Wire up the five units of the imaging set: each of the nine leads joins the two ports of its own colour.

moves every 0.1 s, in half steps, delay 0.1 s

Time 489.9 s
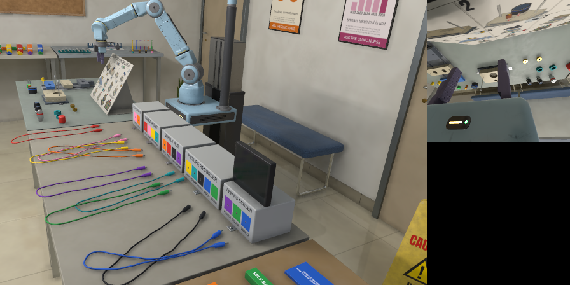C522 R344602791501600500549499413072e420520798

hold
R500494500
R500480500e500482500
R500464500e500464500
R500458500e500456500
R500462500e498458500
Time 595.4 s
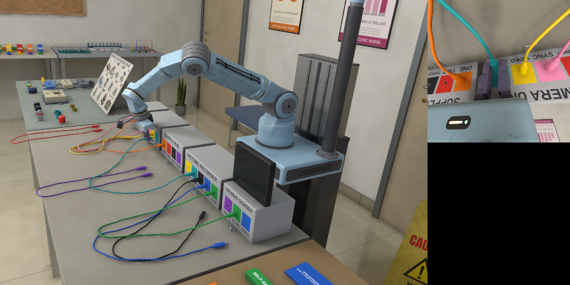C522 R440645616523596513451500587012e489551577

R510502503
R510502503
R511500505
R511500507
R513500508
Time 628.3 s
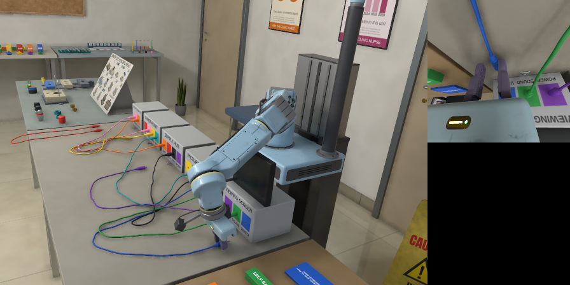C522 R516655458522597511452501588024e553578512

hold
hold
hold
hold
hold
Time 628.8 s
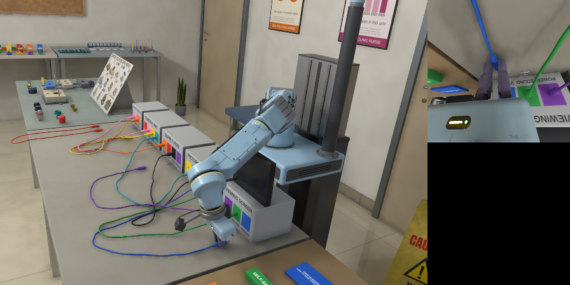C522 R516655458522597511452501588011e553578512

hold
hold
R499508508
R499498508
R499476506
R500450502
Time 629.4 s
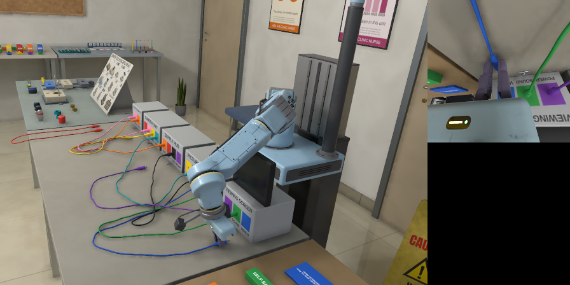C522 R515654460522597512452500588011e553576513

R504438501
R507444505
R518464514
R529488521500498500500
R535512520
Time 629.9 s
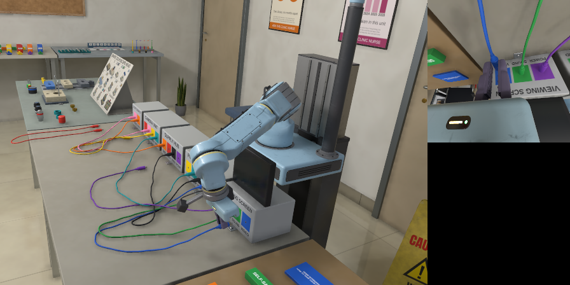C522 R518641462522597512452500588011e559565514

R531524518
R522524513
R511516507
hold
hold
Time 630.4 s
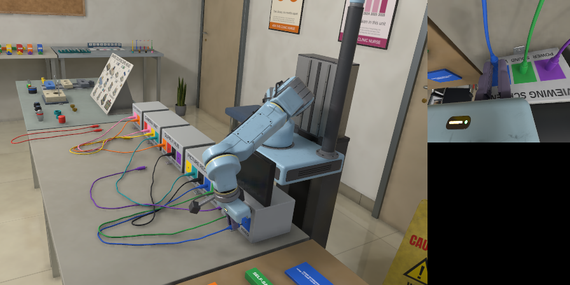C522 R524646465522597512451500587011e564564514

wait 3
R502498500
R504494501
R504492501
R504492501
R506496503
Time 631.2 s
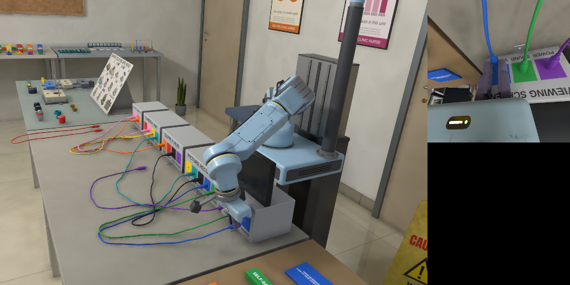C522 R525644465522597512451500587011e565563514

R511498505
R513500504
R513500506
R515500508
R520500512
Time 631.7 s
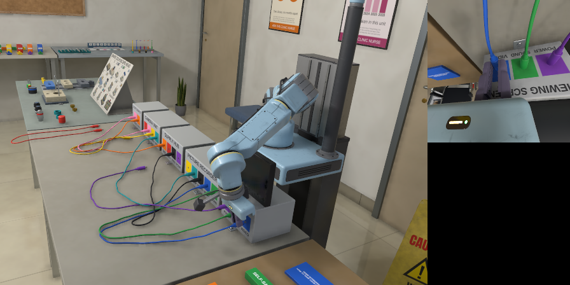C522 R527644467522597512451500587011e569560515

R522500511
R524502511
hold
R507508507
hold
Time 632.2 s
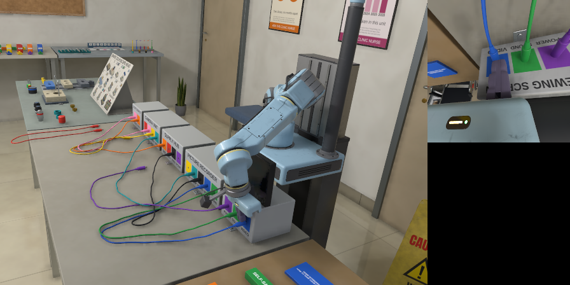C522 R531643468522597512451500587000e572558515

R504508503502500498500
R500500500500500500500
hold
hold
hold
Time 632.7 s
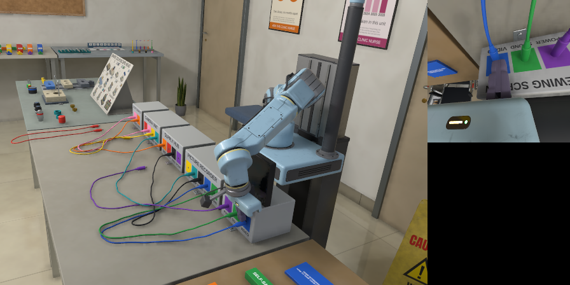C522 R531643468522597511451501587000e572558515

hold
R500498500
R500498500500500500524e508506497
hold
hold
hold
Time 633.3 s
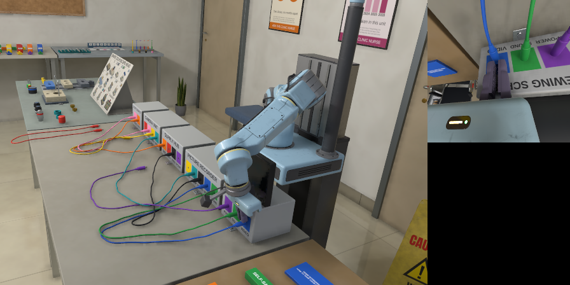C522 R531642468522597512451500587018e573559515

hold
hold
R498500500
R490500499502500500500
R482502498502500498500
R486510498
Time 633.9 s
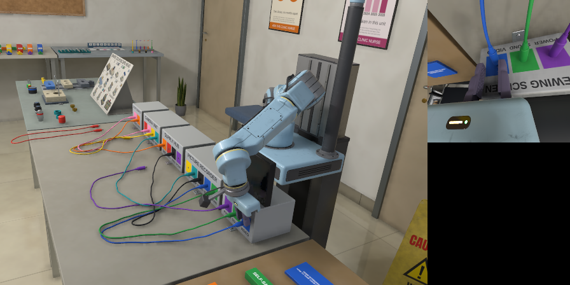C522 R529643468522597512451500587024e570560515

R496518499
R502518498
R500512498
hold
R502502498
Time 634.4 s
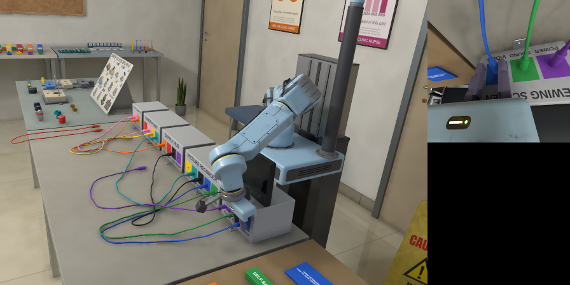C522 R528646468523597512451500587024e570562514

R502500498500500500476
hold
hold
hold
hold
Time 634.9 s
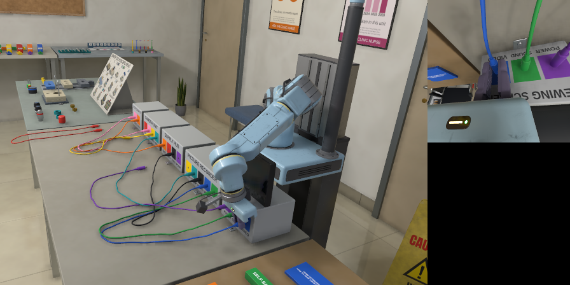C522 R529646468523597512451500587012e570562514

hold
hold
hold
hold
R500500500
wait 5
R502500500
hold
hold
R508500503
R513500506
R517500508
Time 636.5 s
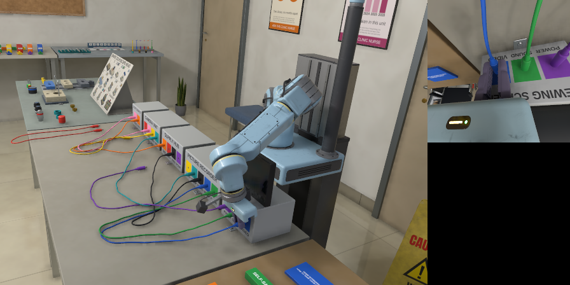C522 R529646468522597512452500588011e571561514

R519500510
R517500508
R517500508
hold
hold
R511502505
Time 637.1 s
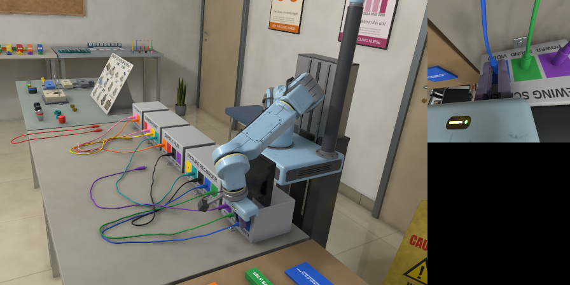C522 R529646468521597511452500588011e572561514

R504502499
R500500498
R500500498
R500500498
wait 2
R498500498500500500513
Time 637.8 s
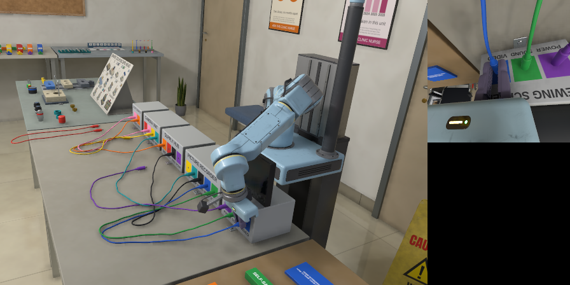C522 R530646468522597513451500587011e570562514

hold
hold
hold
hold
hold
R496490499
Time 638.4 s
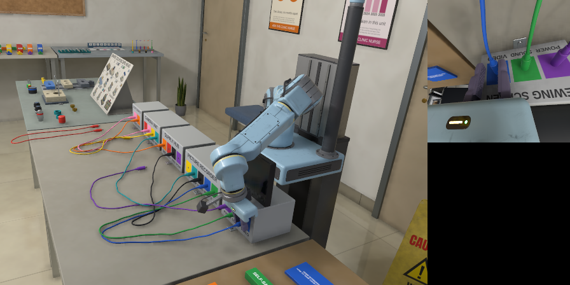C522 R529646468522597513451500587025e570562514

R490480501
R474474517
R456476538
R441486556
R434496569
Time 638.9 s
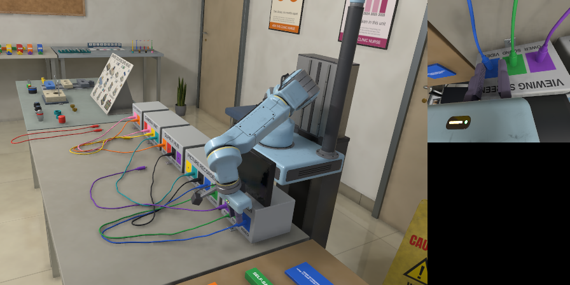C522 R522641473522597512451500587025e566556516

R427500578500498500500
R427500578
R429500578
R427500578
R425502580502498500500
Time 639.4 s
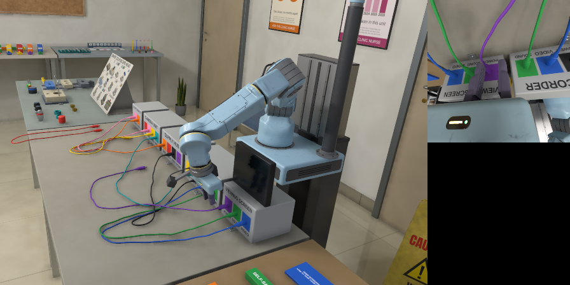C522 R502640494522597512450500587025e553551521

R425502578
R429500576
R429500578
R425500580500498500500
R425500578
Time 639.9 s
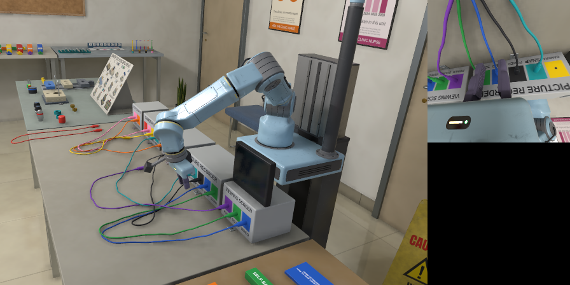C522 R482641516523597513449500586025e537549527

R427500578
R427500578
R425500578
R427500578500498502500
R427500580
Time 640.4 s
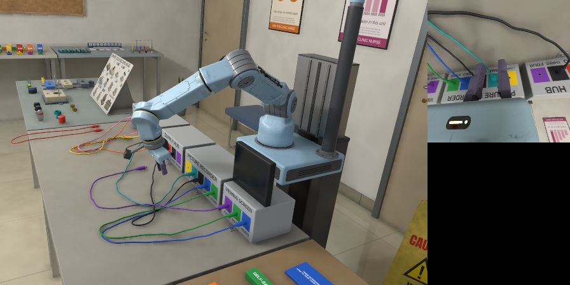C522 R462641538523597513449500586025e520551536

R427500578
R431504573
R436504569
R445504557
R457506546
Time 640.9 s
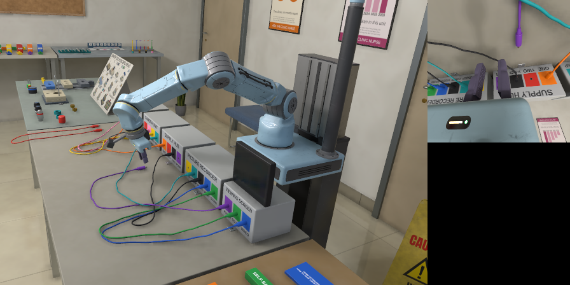C522 R443641558522597513448500585025e504555548

R472508532
R482504518
hold
hold
hold
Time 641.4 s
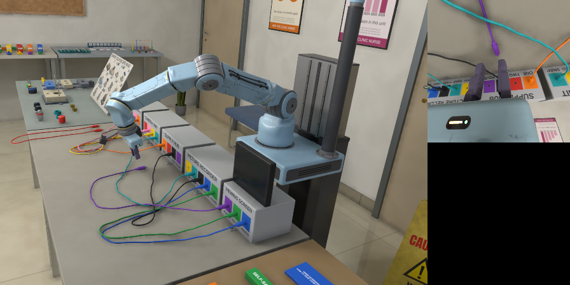C522 R438642564522597513448500585025e500558551

hold
hold
R502508502
R507516505
R511528507
R515540508
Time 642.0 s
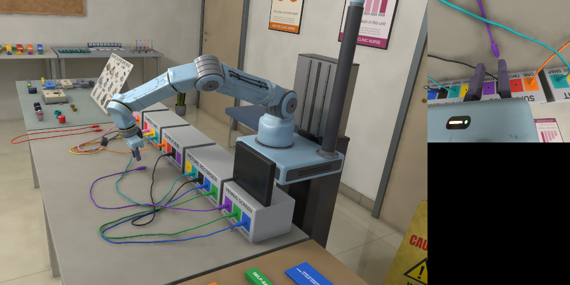C522 R439646565522597514448500585025e500559551

R515546508
R511542507
R506534503
R502522502
R502512502
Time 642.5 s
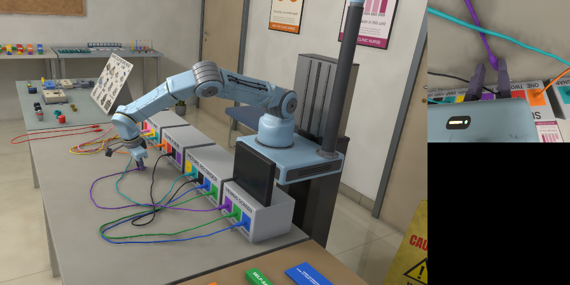C522 R442656567522597514448500585025e499563549

hold
R500502500
R500500500500498500476
R500500500
hold
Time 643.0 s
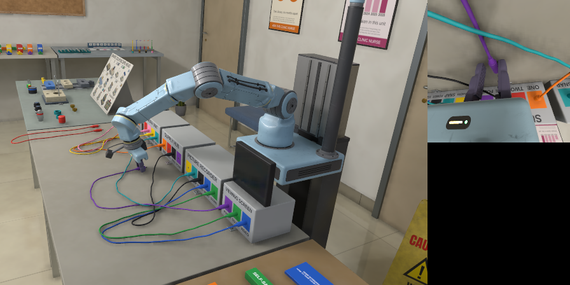C522 R442656567522597514447500585015e499563549

hold
hold
hold
hold
hold
R500492500
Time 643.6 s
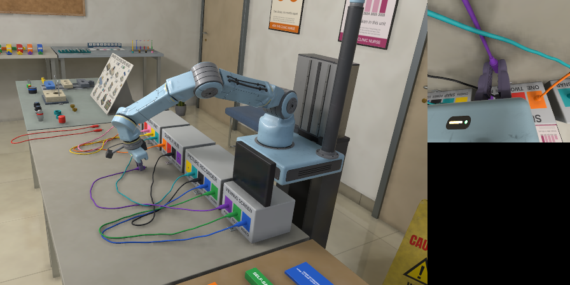C522 R442656567522597514447500585011e499563549

R500480500
R500460500500502500500
R502444500
R514440498
R528442496500502498500
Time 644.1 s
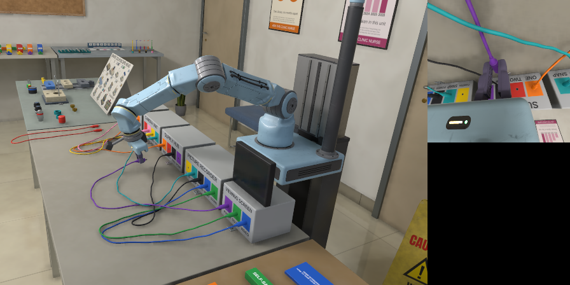C522 R443645567522597513448500585011e503555549

R554464493500504498500
R573484491500504500500
R585498489
R582508494500504500500
R563518500
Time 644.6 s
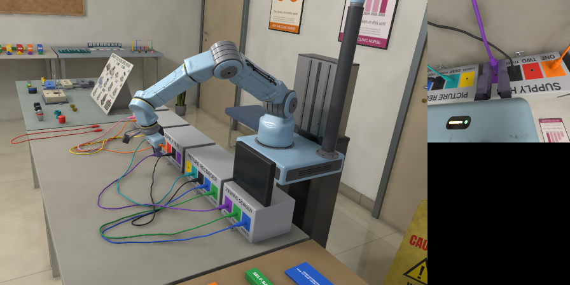C522 R462641565522597513451500587011e516544544

R545524506
R529522508
R515514506
R504508503
hold
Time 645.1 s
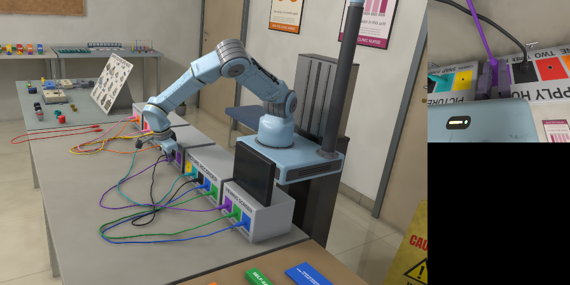C522 R469645566522597512451500587011e518544542

R500500500
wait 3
R504498503
R509498505
R511498507
R511500507
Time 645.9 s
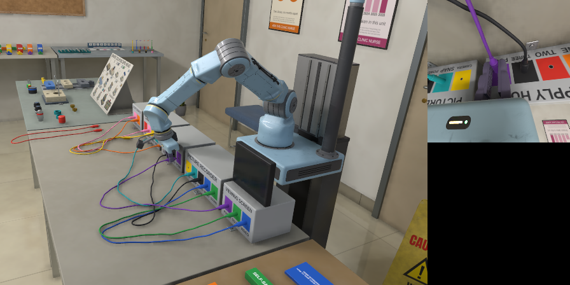C522 R471645567522597512451500587011e519543542

R511500507
R511500505
R515500506
R517500510
R519500510
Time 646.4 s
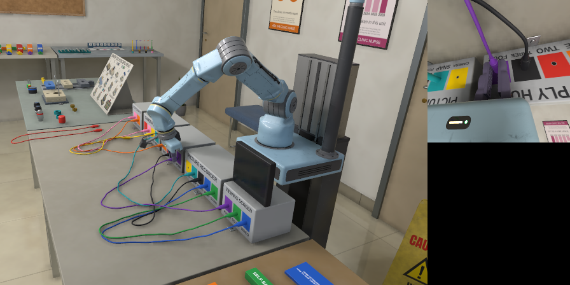C522 R473645568521597512451500587011e520541542

R517500508
R515500508
hold
hold
R511500505
R504500501
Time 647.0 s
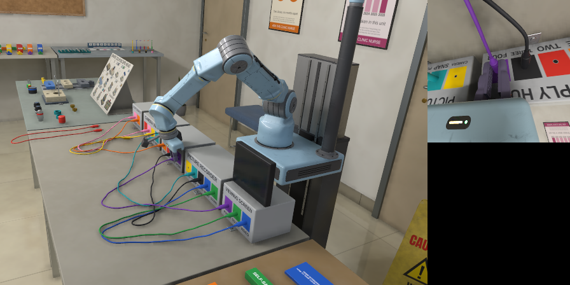C522 R474645569521597512452500587011e521541543

R500500500
R498500498
hold
hold
R498498498500500500513
hold
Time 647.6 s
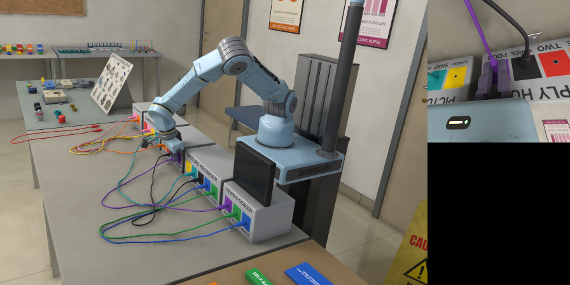C522 R474645569523597513451500587011e520541542

hold
R500500498
hold
hold
R496492499
R490482501500498500500
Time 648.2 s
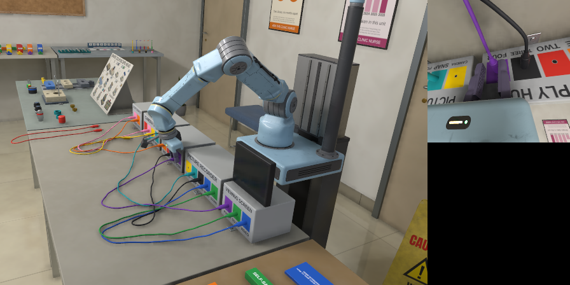C522 R473645569523597513451500587025e520541542

R471476512500494500500
R453478526500490500500
R435488543500486500500
R422496554500482500500
R417502557500480500500
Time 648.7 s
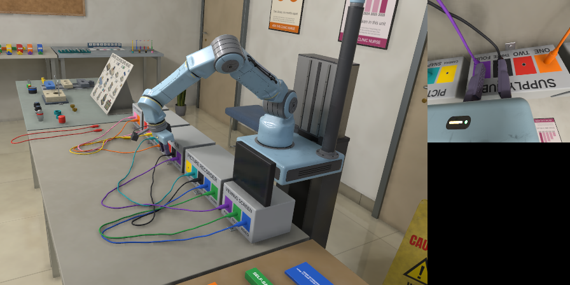C522 R459640577521597515442500581025e511542550

R415502559500478500500
R413500561500478500500
R415500559500478502500
R415502559500478502500
R417502557500478500500
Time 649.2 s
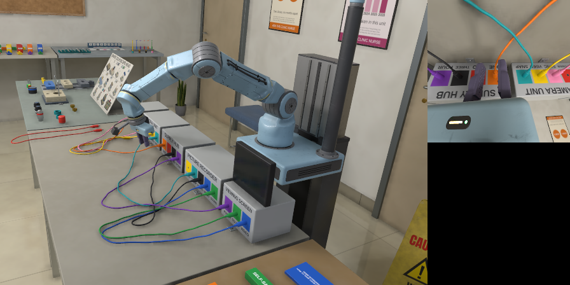C522 R436641593518597519426500568025e495551563

R418502557500480500500
R426504552500482502500
R437506544500488502500
R452508532
R469506522
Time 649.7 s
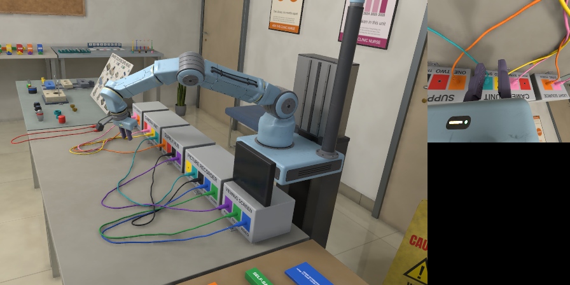C522 R417642606515597521418500557025e483562578

R481504512
R493502505
hold
R500500500
hold
hold
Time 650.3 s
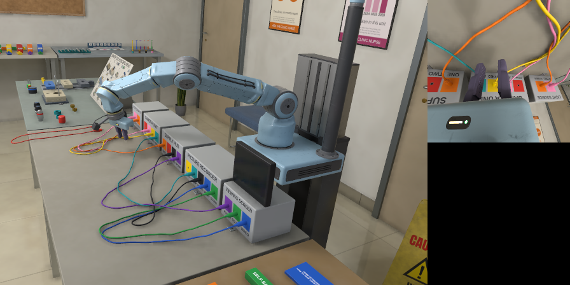C522 R414643608515597521418500557025e482565580

R489500495496502502500
R479502491491504507500
R462504487486510514500
R449506482480514519500
R445510477476514519500
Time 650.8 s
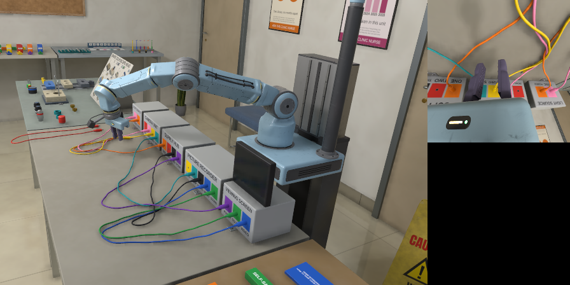C522 R407643605507599510422499563025e480567585

R443512477474514521500
R443512479474514521500
R447512480476514519500
R460510485484510514500
R477506491491506509500
